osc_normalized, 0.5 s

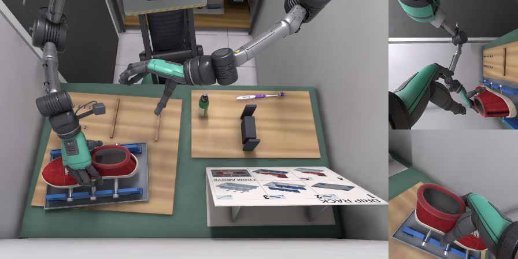R 545 -280 139, 1 18 -98, 100 -10 -1, 96, tips 15 -12 123, 21 104 125, 4 106 125, -13 107 122, -28 104 102. L 443 -111 312, 35 -72 -60, 80 57 -21, 92, tips 15 8 124, 21 -97 127, 4 -102 125, -12 -102 122, -28 -101 104. Base. Camera 782 -60 911, -35 9 -93, 19 98 3

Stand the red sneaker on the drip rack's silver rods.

[-0.005, -0.074, 0.398, 0.000, 0.000, 0.000, -1.00, 0.000, 0.000, 0.000, 0.000, 0.000, 0.000, 0.000, 0.000, 0.000, 0.000, 0.000, 0.000, 0.000, 0.000, 0.000, 0.000, 0.000, 0.000, 0.000, 0.000, 0.000, -0.93, 0.000, 0.000, 0.000, 0.000, 0.000, 0.000, 0.000, 0.000, 0.000, 0.000, 0.000, 0.000, 0.000, 0.000, 0.000, 0.000, 0.000, 0.000]
